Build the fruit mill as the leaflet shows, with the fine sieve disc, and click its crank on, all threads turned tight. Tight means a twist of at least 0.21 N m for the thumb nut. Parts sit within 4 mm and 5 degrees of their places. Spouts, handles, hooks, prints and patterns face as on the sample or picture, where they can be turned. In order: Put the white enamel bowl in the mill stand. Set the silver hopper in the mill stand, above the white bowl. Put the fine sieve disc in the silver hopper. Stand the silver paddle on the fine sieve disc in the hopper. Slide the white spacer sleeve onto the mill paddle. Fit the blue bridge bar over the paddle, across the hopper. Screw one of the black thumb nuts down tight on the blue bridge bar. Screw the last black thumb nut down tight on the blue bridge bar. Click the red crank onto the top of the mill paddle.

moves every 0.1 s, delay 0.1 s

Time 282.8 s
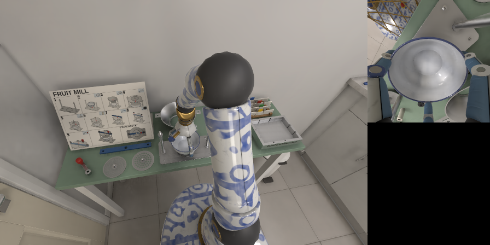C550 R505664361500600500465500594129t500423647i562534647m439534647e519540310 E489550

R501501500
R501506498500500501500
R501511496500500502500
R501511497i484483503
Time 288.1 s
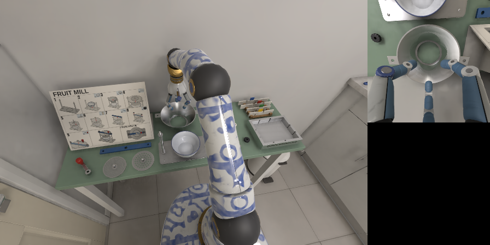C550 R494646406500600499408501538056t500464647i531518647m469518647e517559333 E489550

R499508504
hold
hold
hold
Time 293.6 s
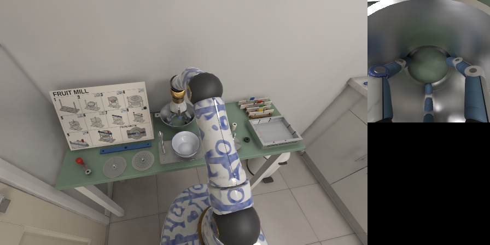C550 R495674405499600500408499538080t500452647i541525649m459524648e516569339 E489550

R504463481500499499500
R505463475
R506464471500499500500
R507466468500498500500
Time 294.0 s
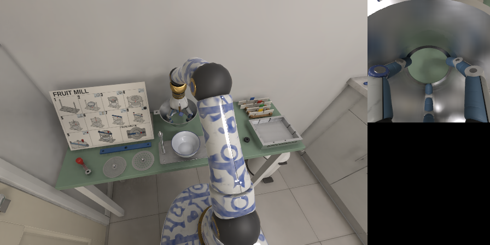C550 R496659397500600501407499538080t500452647i541525649m459524648e518557331 E489550

R507469466i553533478
R507472465499499500500
R508476462499498500500
R509480460i553533477
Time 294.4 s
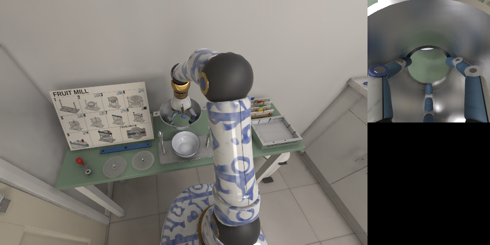C550 R500647382499600501407499536080t500452647i541525649m459524648e522544316 E489550

R509487459499499499500
R509496459499499499500
R508505465
R505513478i554532478
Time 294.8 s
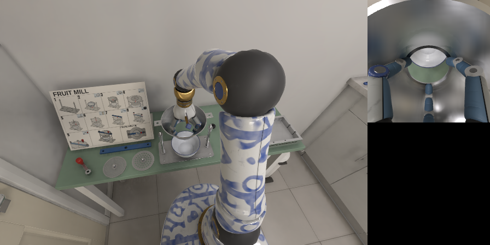C550 R504643364500600502406500534080t500452647i541525649m459524648e525535301 E489550

R502513490
R501506496m447535478
Ri554532477
hold
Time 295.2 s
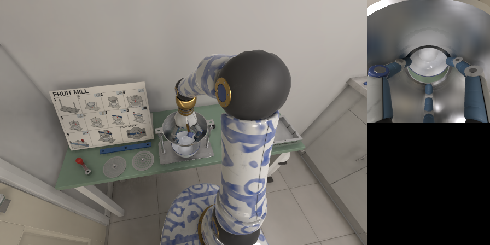C550 R505647360500600501406500534080t500452647i541525649m459524648e526534299 E489550

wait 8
Ri554531478
hold
R500502501501500501500
R501505501501500503500
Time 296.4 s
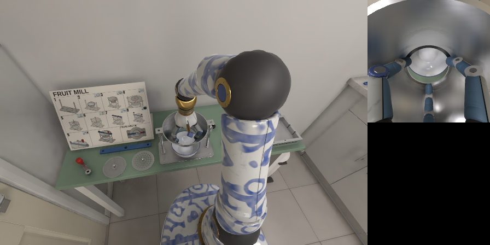C550 R505647360500600501406500534080t500452647i541524649m459524648e526534299 E489550

R502507501501500504500
R501507501
R500507500m446534478
R500508500
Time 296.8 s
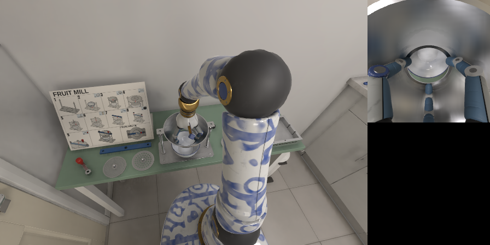C550 R505650360496600502406496534080t500452647i541524649m459524648e527535300 E489550

R500508500
R500509500
R500507500
hold
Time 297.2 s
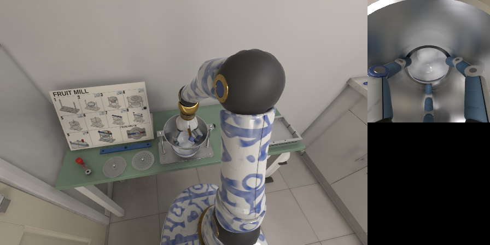C550 R505654360496600502406496534080t500452647i541524649m459524648e526536303 E489550

hold
hold
R500502500
Ri555531477
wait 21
Rt500477498i516509497m486510498
Rt500493500i498499499m503499499
Rt500499500i491495499m510495499
Rt500503500i489495499m511494499
R501501500t500508500i489495499m505497499
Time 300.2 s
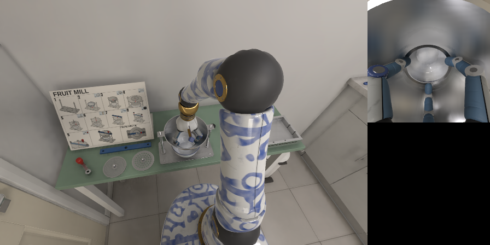C550 R505655361496600502406495534076t500450647i539522648m462522648e526536303 E489550

Rt500512500i494497499m505497499
Rt500512500
Rt500501500i497498500
Rt500517495i476486490m524486490
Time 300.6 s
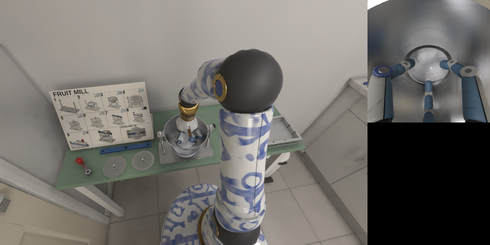C550 R505655360496600502406496534055t500462647i529517647m470517647e526536304 E489550

Rt500503500i500499500m501500500
Rt500511498i491495497m509495497
Rt500496502i512507504m488507504
hold
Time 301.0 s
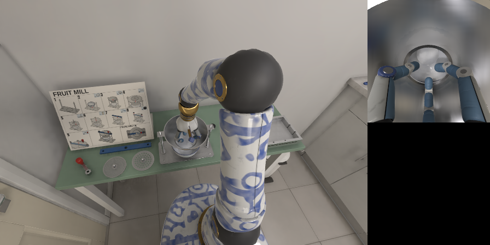C550 R505655360496600502406496534036t500470645i520512644m480512644e526536304 E489550

hold
hold
hold
R500498500
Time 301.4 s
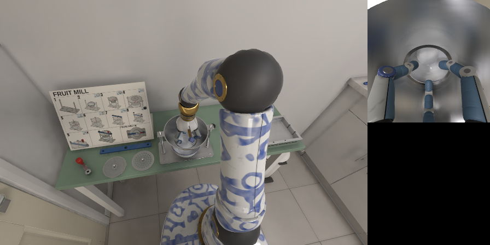C550 R505655361496600502406496534050t500467646i528516647m472516646e526536304 E489550

R500489500
R499479499t500503500i497498500m503498500
R495466498t500508500i492495500m508496500
R489457497t500509500m508495500
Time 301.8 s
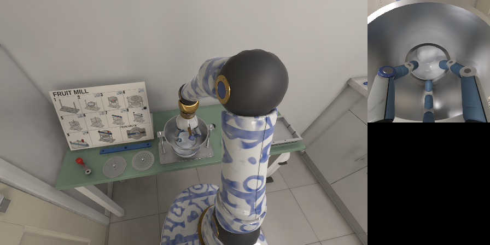C550 R505650360496600502406496534049t500468646i528516647m472516647e527535300 E489550

R477456494499500499500t500511496i485492494m515491494
R465463490t500501500i498499500m501499500
R453476487t500501500i498499500m502499500
R447488485t500515494i482490490m518490490
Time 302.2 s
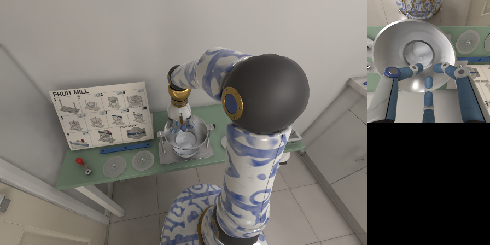C550 R495633358497600502406497534023t500479644i516509644m484509644e526532291 E489550

R445499484499500499500t500500501i500500501m500500501
R445508484t500503499i495497498m505497498
R445513484t500493504i510506506m490506506
R447517484
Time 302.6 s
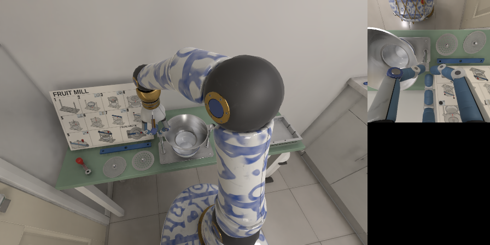C550 R472631351499600501406498534014t500482644i511507643m488507643e520534294 E489550

R448520485500500500500
R449523485
R451526485499500500500
R453529485
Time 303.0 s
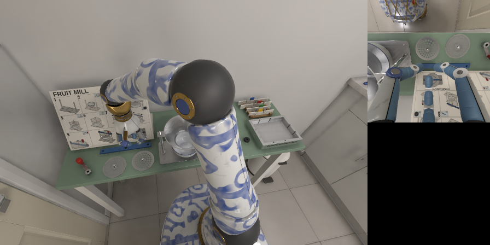C550 R449640344500600501406499534025t500479646i517510647m482510647e508539301 E489550

R455533486
R458536487
R464540489500500500500
R472541492
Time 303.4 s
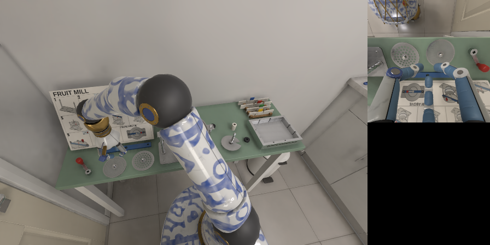C550 R429654338500600500406500534026t500479647i518511647m482511647e492550307 E489550

R484535496
R494525499
R499513500
hold
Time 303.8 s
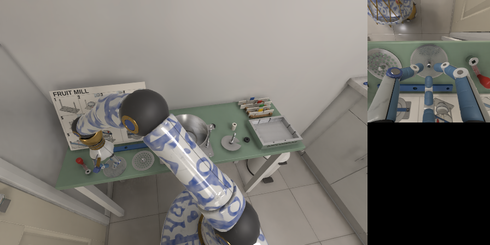C550 R421669335501600499406501534026t500479647i518511647m482511647e482560310 E489550

hold
hold
hold
R500507502
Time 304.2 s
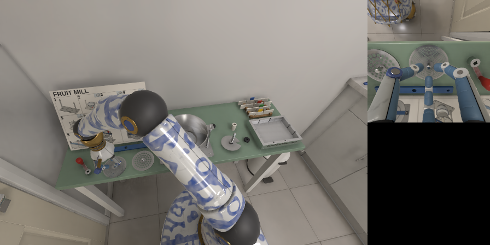C550 R421670335500600500406500534026t500479647i518511647m482511647e482560310 E489550

R500514503
R500515502
R500512501
R500506500
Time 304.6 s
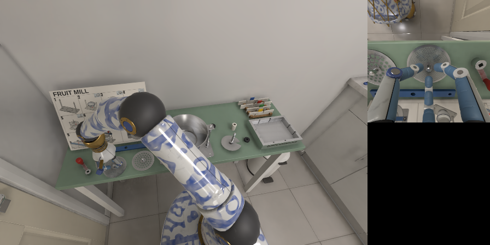C550 R421674336500600499406500534026t500479647i518511647m482511647e481562311 E489550

R500502500
hold
Rt500503500i497498500m503498500
Rt500505500i495497500m504497500
Rt500505500m505497500
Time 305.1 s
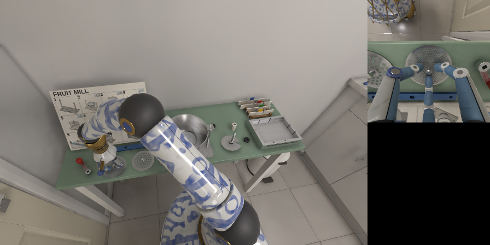C550 R421676336500600500406500534025t500480647i517510647m482510647e480563312 E489550

Rt500505500i495497500m505497500
Rt500505500i495497500m505497500
Rt500505500i495497500m505497500
Rt500505500i495497500m505497500
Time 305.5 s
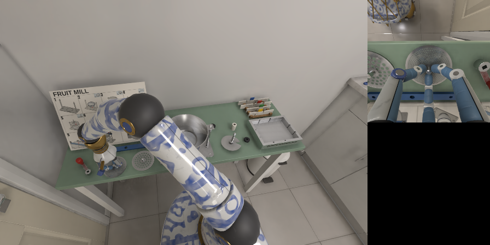C550 R421676336500600500406500534012t500486647i512507647m488507647e480563312 E489550

Rt500504498i494496497m506497497
Rt500512493i484490489m516491489
Rt500519488i475485480m524486481
Rt500521487i474485479m526485480
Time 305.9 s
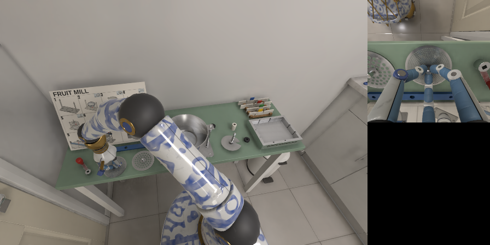C550 R421676336500600500406500534007t500488646i510505647m490505647e480563312 E489550

Rt500520488
Rm525486481
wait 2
R502489500
R505476500
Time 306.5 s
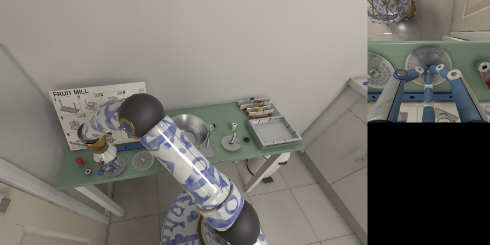C550 R421676336500600500406500534006t500489646i509505647m490505646e480563312 E489550

R513464500
R521457500
R528453502
R533453503
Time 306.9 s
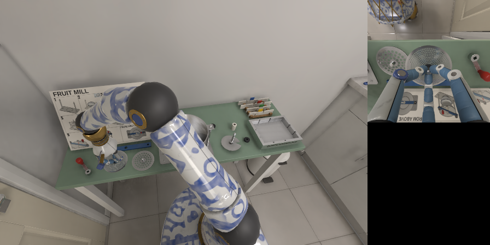C550 R427659336500600500406500534006t500489646i509505647m490505646e488554308 E489550

R538456505
R541459506500499499500
R543463508
R545466509500500499500
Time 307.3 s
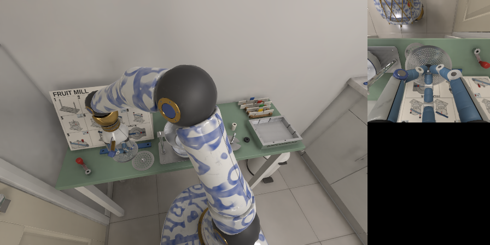C550 R444641339499600500406499533006t500489646i509505647m490505646e503541302 E489550

R548470511
R551474513
R552480514
R553486516500500500500
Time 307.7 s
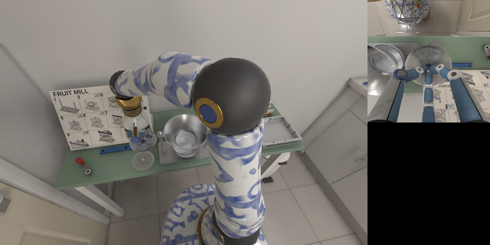C550 R465629344500600501406499533006t500489646i509505647m490505646e517534293 E489550

R554493518
R554501520
R551511521
R547520521
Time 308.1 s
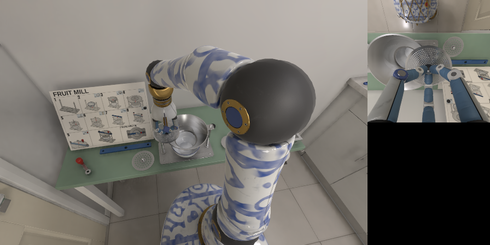C550 R488627352499600501406499533006t500489646i509505647m490505646e525531287 E489550

R540530518
R531536516
R519533511
R509525506
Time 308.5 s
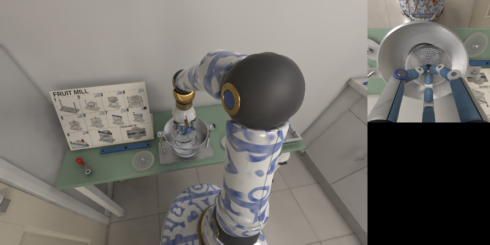C550 R504641359499600500406499533006t500489646i509505647m490505646e527533294 E489550

R503513501
R501504500
hold
hold
R499508501
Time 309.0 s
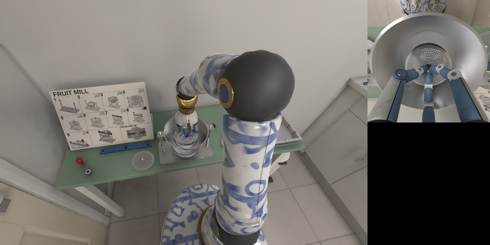C550 R505646360500600500406500533006t500489646i509505647m490505646e526534298 E489550

R500516502499500500500
R500515502
R500511501
R500510499
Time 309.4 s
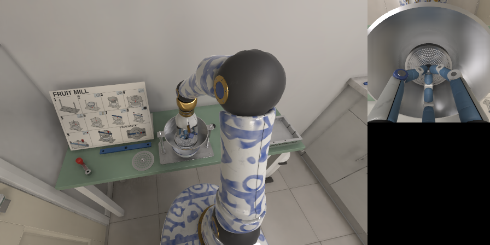C550 R505651360500600500406500533006t500489646i509505647m490505646e526536302 E489550

R500509500
R500505500
R500502500t500515491i480488486m519490487
Rt500505497i493496496m507496496
